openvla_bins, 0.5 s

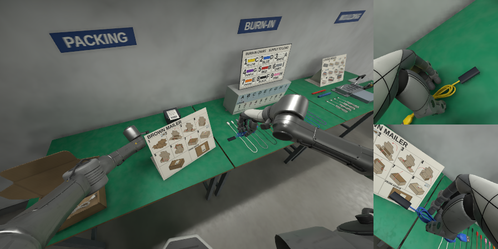R 266 32 635, 0 70 71, -46 -63 63, 10, tips 15 31 135, 25 59 136, 6 54 136, -11 53 132. L -356 123 989, 0 70 71, 51 61 -61, 33, tips 14 -25 134, 25 -78 136, 6 -72 135, -12 -71 131. Base. Head -8 45. Camera 1603, 0 -71 -71

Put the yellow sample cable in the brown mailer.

128 128 128 128 128 128 0 128 127 128 128 128 128 128 128 128 128 128 128 128 128 128 128 128 128 39 129 123 128 128 132 128 128 134 128 128 134 128 128 128 128 128 128
